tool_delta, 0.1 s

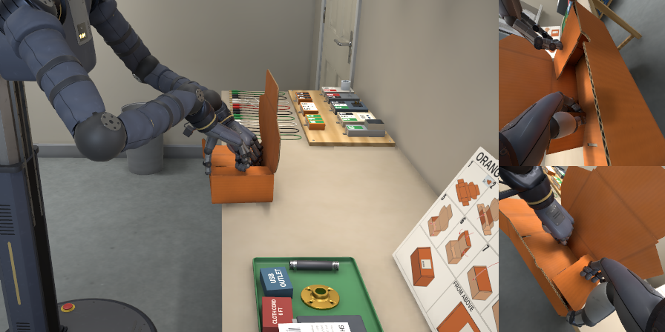R -52 573 1318, -2 100 -3, 88 3 47, 72, tips 15 3 124, 21 90 126, 5 90 125, -12 91 121, -28 92 108. L 18 647 1503, 43 87 24, -49 0 87, 0, tips 17 -58 121, 19 -72 124, 1 -58 130, -12 -54 121, -24 -56 109. Base. Camera 1505, 1 40 92, 100 -3 0

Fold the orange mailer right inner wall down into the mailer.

R492505502505499482501t500501500i500499500m500503501r500500500l500500500 L511504516496504501500t505467476i502509499m505524488r501503499l496497501 B500500500
